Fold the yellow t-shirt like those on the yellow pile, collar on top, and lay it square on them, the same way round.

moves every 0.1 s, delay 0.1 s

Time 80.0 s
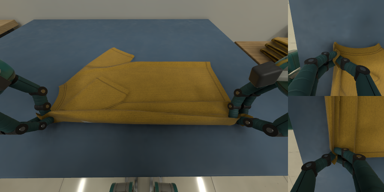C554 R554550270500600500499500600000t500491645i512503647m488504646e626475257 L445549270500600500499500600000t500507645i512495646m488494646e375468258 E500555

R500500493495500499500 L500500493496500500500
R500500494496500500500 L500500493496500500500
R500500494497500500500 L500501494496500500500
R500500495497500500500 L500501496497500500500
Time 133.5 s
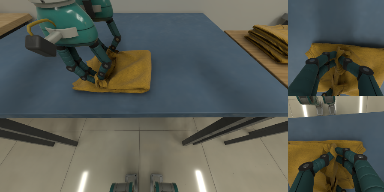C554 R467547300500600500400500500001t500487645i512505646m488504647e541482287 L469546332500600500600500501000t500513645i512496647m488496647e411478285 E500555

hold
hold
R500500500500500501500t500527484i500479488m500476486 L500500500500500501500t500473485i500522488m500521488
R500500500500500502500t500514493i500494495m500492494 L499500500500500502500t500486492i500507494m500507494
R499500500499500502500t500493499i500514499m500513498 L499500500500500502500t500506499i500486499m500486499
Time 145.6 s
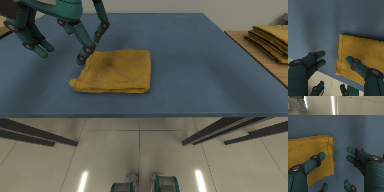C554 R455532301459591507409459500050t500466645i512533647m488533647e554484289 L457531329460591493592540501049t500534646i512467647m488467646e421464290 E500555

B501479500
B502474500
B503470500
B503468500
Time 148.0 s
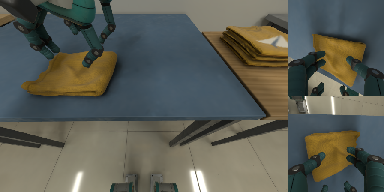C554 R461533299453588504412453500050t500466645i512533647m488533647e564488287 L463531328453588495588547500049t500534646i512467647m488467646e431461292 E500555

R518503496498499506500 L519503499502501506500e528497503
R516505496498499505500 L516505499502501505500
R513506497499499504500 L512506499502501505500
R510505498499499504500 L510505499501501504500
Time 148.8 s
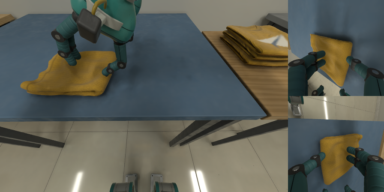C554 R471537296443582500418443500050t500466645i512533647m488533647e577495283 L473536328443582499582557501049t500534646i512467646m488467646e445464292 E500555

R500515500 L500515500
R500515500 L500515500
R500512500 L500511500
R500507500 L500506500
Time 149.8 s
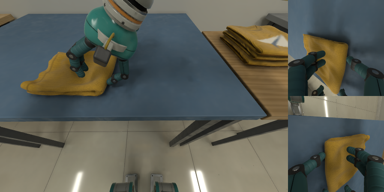C554 R471544296443582500418443500050t500466645i512533647m488533647e577498281 L473543328443582499582557500049t500534646i512467647m488467646e446468292 E500555

L499500500
hold
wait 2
R500503500 L500502500
R500505500 L500505500
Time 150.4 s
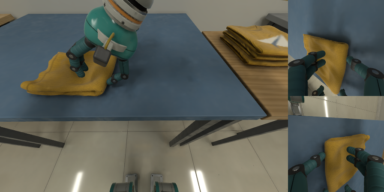C554 R471545297443582500418443500050t500466645i512533647m488533647e577498281 L472543328443582499582557501049t500534646i512467647m488467646e446468292 E500555

R500507499 L500508500
R500508499 L500509500
R500508500 L500508500
R500507500 L500506501
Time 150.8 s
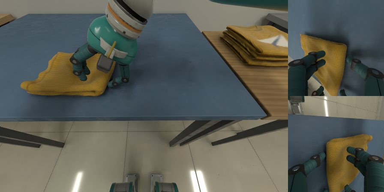C554 R471548296443582500418443500050t500466645i512533647m488533647e577500280 L472547328443582499582557500049t500534646i512467646m488467646e447470292 E500555

L500503501
hold
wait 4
R499500500
hold
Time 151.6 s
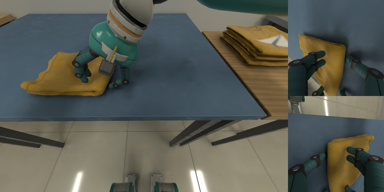C554 R471549296443582500418443500050t500466645i512533647m488533647e577500280 L472548328443582499582557500049t500534646i512467647m488467646e447471291 E500555

hold
hold
R499501500t500505500i500495500m500495500 L499501500t500494500i500505500m500505500
R498501500 L498502500
R498502500t500505500i500495500m500495500 L498502500t500494500i500505500m500505500
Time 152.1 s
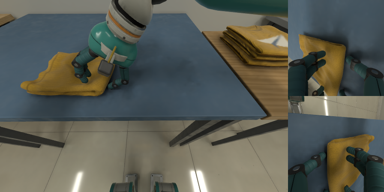C554 R470549296443582500418443500044t500469645i512530647m488530647e576501280 L472548328443582499582557501042t500530646i512470647m488470646e447471291 E500555

R498502500t500505500i500495500m500495500 L498502500t500494500i500505500m500505500
R498502500t500505500i500495500m500495500 L498502499t500494500i500505500m500505500
R498502500t500505500i500495500m500495500 L498502499t500494500i500505500m500505500
R498502500t500505500i500495500m500495500 L498502500t500494500i500505500m500505500
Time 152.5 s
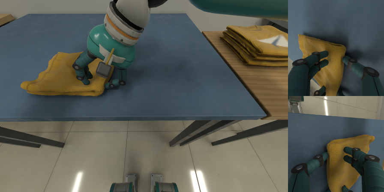C554 R469550296443582500418443500032t500475645i512525647m488524647e575501280 L471549328443582499582557500030t500523646i512476647m488476646e446471292 E500555

R498502500t500505500i500495500m500495500 L497502500t500494500i500505500m500505500
R498501500t500504500i500495500m500495500 L497501500500500501500t500494500i500505500m500505500
R498501500t500504500i500495500m500495500 L498501500t500494500i500505500m500505500
R498502500t500505500i500495500m500495500 L498502500t500494500i500505500m500505500
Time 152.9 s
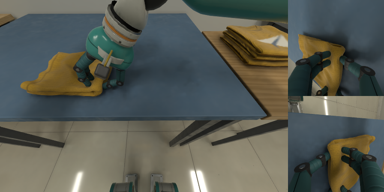C554 R468551296443582500418443500022t500480645i512519647m488518647e574501280 L470550328443582499582557500017t500516646i512481647m488482647e446471291 E500555

R498502500i500495500m500494500 L498502500t500494500i500505500m500505500
R498502500t500505500i500495500m500494500 L497502500t500494500i500505500m500505500
R498502500t500505500i500494500m500494500 L497502500t500494500i500506500m500505500
R498502500t500505500i500494500m500493500 L497502500t500493499i500506499m500506499
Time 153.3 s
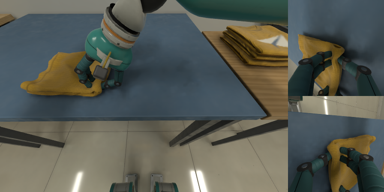C554 R467551296443582500418443500013t500484646i512515647m488514648e573502280 L469550328443582499582557500009t500511647i512484648m488485647e445472291 E500555

R498502500t500506500i500493499m500493499 L498502500t500497499i500507499m500507499
Rt500506500i500493499m500492499 Li500508499m500507499
Rt500506500i500493499m500492499 Lm500507499
Rt500501499i500493499m500492499 Li500509499m500508499
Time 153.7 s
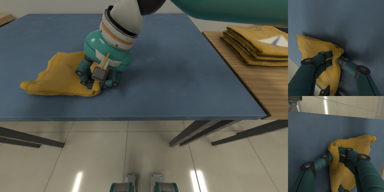C554 R467552296443582500418443500006t500488647i512511648m488510649e573502280 L469551328442582499582558500007t500512647i512488648m488488648e445472291 E500555

Ri500492499m500496498 Li500504498
Ri500491498 Lt500489496i500509496m500508497
Ri500491499 Lt500477489i500518492m500516492
Rt500510496i500491496m500490496 Lt500468481i500526487m500524487
Rt500522490i500483491m500481492 Lt500467479i500527486m500526486
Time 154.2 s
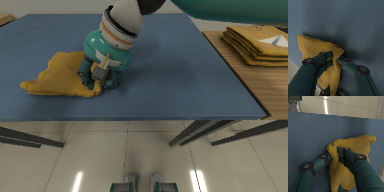C554 R467552296443582500418443500005t500486646i512507649m488508648e573502280 L469551328442582499582558500002t500509646i512489648m488490647e445472291 E500555

Rt500531482i500476485m500474486
Rt500532481i500474485m500473485
Ri500475485
hold
R500500500 L499499501500500499500
R499499500i500475486 L499498501
R499497500500500499500 L499496500500500499500
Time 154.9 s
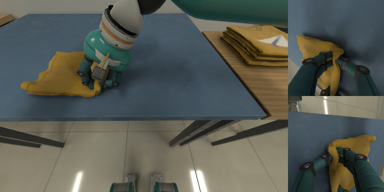C554 R467551296443582500418443500002t500487646i512507647m488507647e573502280 L468550328443582499582557500002t500509646i512489648m488490647e444472292 E500555

R499494500500500498500 L499494500500500498500
R498492500500500498500 L498492501501500498500
R497490500500500497500 L498491501501500497500
R497488500500500497500 L498489501500500497500
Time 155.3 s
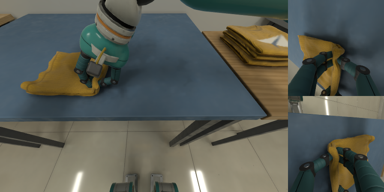C554 R466549296445584500416445500002t500487646i512507647m488507647e571499282 L468548328445584500584555501002t500509646i512490648m488490647e441469292 E500555

R497486500500499497500 L497486501500500497500
R497485500500499496500 L497485501500500496500
R496484500500500495500 L496484501500500495500
R496483500500500495500 L496483501499500495500
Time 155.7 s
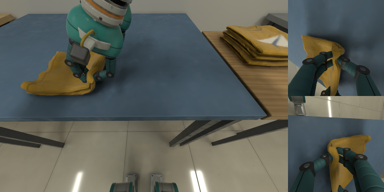C554 R465543296450587500413450499002t500487646i512506647m488507647e567494285 L467542328450587500587550501002t500509646i512490647m488490647e435464292 E500555

R496482500500500495500 L497482501499500495500
R496482501500500495500 L497482501500500495500
R497482501500500495500 L497483501500500496500
R497482501499500496500 L497483501500500496500
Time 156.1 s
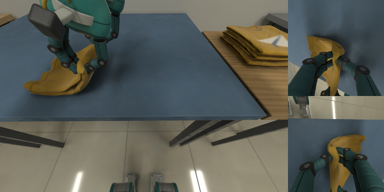C554 R464535297457590500410457499002t500487646i512506647m488507647e562488288 L465534328457590500590543500002t500509646i512490647m488490647e429459292 E500555

R497482501499500496500 L497482501500500495500
R498483500500500495500 L497482501500500495500
R498482500500500495500 L498482502500500495500
R497482501500500495500 L498482502500499496500
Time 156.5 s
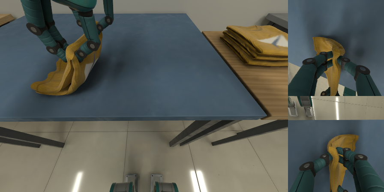C554 R463527297463593500407463500002t500487646i512506647m488506647e558481290 L465526329463593500593537500002t500509646i512490647m488490647e423454291 E500555

R497482502500500495500 L498482501500499496500
R498482501500500495500 L497482502500500495500
R498482501500500496500 L497482502500500495500
R498482501500500496500 L498482502499500496500
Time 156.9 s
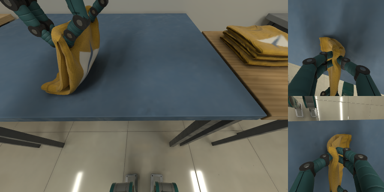C554 R462519298470595500405470500002t500487646i512506647m488506647e553474291 L464518330470595500595530501002t500509646i512490647m488490647e419450289 E500555

R498482501500500495500 L498482502499500496500
R498482501500499495500 L498482502500500495500
R498482502500500496500e490481500 L498482502500500496500
R498482502500500496500 L498482502500500496500
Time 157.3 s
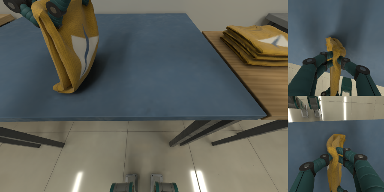C554 R461511299476597500403476500002t500487646i512506647m488506647e548467292 L463510330476597500597524500002t500509646i512490647m488491647e415447287 E500555

R498482502500500495500 L498482502500500495500
R498483502500500495500 L498485502500500496500t500469480
R498482502500500496500 L498483503500500496500
R499483502500500496500 L498483502500500496500
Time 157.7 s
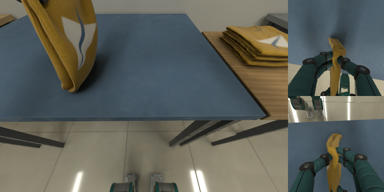C554 R460503300483598500402483500002t500487646i512506647m488506647e543460291 L462502331483598500598517500001t500509646i512490647m488491647e412444286 E500555

R499485501500500496500 L498484502500499496500
R499486501500500496500 L499485502500500497500
R499487501500500497500 L499488502500500498500
R499489501500500498500 L500490502500500498500
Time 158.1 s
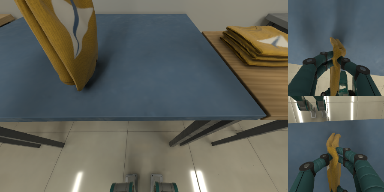C554 R460497300488599500401488500002t500487646i512506647m488506647e539455290 L462496332488599500599512500001t500509646i512491647m488491647e411441285 E500555

R499492501500500498500 L500492501500500498500
R500494501500500498500 L499493501500500498500
R500495501 L499495501
R500496501500500499500 L500497501
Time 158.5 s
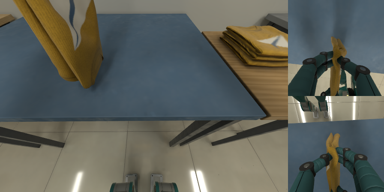C554 R460493301491600500400491500002t500487646i512506647m488506647e537452290 L462492333491600500600509500001t500509646i512491647m488491647e410440284 E500555

hold
hold
hold
L500499500
hold
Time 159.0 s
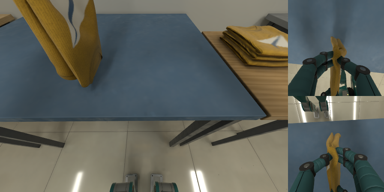C554 R460493301491600500400491500002t500487646i512506647m488506647e537452289 L462492333491600500600509500001t500509646i512491647m488491647e410440284 E500555

hold
hold
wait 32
R500499500500499500500 L500500501500499499500
R501499500 L500499501
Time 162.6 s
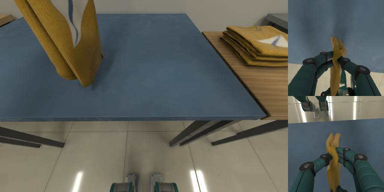C554 R460493301491600500400491500002t500487646i512506647m488506647e537452289 L462492333491600500600509500001t500509646i512491647m488491647e410440284 E500555

R503498501500498499500 L500498501500498499500
R505498501500497499500 L501498501500497499500
R506497502500496499500 L501497502500495499500
R507496502500494499500 L501496503501494499500
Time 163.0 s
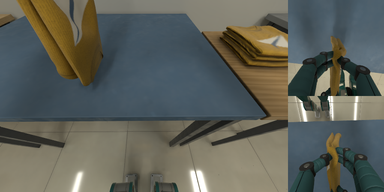C554 R462492302492600500400492496002t500487646i512506647m488506647e538451290 L462491333493600499600507504001t500509646i512491647m488491647e411440284 E500555

R508495503500493498500 L501495504501493499500
R510495503501492498500 L502495504500492498500
R512494504501491498500 L502494504500491498500
R513494506500490497500e508488501 L502494504501490498500
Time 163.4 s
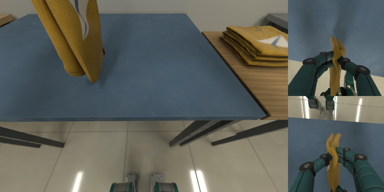C554 R466490303494600500401494485002t500487646i512506647m488506647e540450290 L463489335495600499599505515001t500509646i512491647m488491647e411439284 E500555

R514493506500489497500e509482500 L503493504501489498500
R515492507501489497500e510487500 L502493504501489497500
R516491507501488497500e509491500 L503492504501488497500
R517494508501487497500e510490500 L503494505501487497500
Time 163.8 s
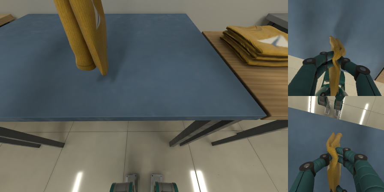C554 R472486306499600500405499468002t500487646i512506647m488506647e544444290 L464485336499600500595501532001t500509646i512491647m488491647e412438284 E500555

R516493509502487497500e511486499 L504493505501487497500
R516493508502488497500e510488499 L503493504501488497500
R516494508501488497500e510492500 L503494503502488497500
R516494509502487497500m500475486e510490499 L504494503502487497500
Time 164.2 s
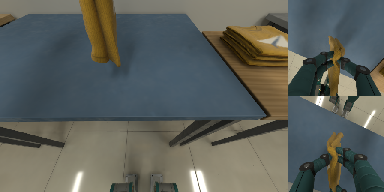C554 R480484310503600502413504451002t500487646i512506647m488506647e549440290 L465483338504600502587496549001t500509646i512491647m488491647e412437284 E500555

R516495510502488497500e511487498 L504495503502487498500
R516494510502488497500e511489498 L504494503502488498500
R516495510502487497500e511495500 L504496502502488497500
R516495511503487497500e511497500 L505495502503487497500
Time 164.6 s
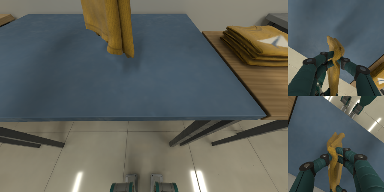C554 R487481314507600505424509435002t500487646i512506647m488506647e554435290 L468480340507600505576491564001t500509646i512491647m488491646e412436284 E500555

R516496511503488497500e511498499 L505496503503487498500
R516496511503488498500e512497499 L506495502503488498500
R515497511503488498500 L506496502503488498500
R515497512503488498500 L506497502502487498500
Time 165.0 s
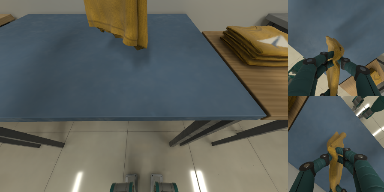C554 R494479319509599511438514423002t500487646i512506647m488506647e559435290 L470478341509599511562485577000t500509646i512491647m488491646e412435283 E500555

R515495512503488498500 L506496502503487498500
R515496512503488498500 L507496501503488498500
R515497512503487498500 L507497501503488498500
R515496513504487498500 L507497501504488498500
